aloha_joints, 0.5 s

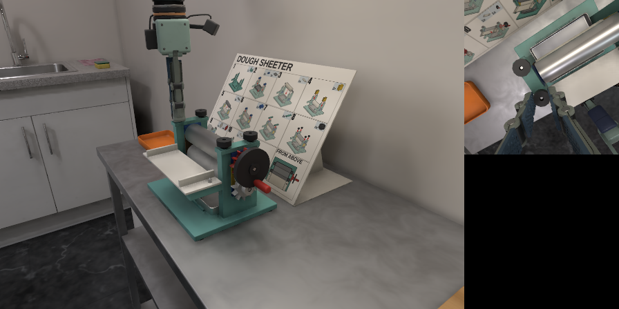R joints 11 42 58 102 -41 60 -102, 449 252 984, 0 0 -100, -27 -96 0, 24. Torso joints 387. Base. Camera 186 -389 1171, 49 78 -40, 84 -54 -2
[0.190, 0.730, 1.011, 1.784, -0.709, 1.040, -1.778, 0.17, 0.387, 0.000, 0.000, 0.000]

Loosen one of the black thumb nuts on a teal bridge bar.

[0.146, 0.685, 0.935, 1.784, -0.639, 1.006, -1.420, 0.26, 0.386, 0.000, 0.000, 0.000]
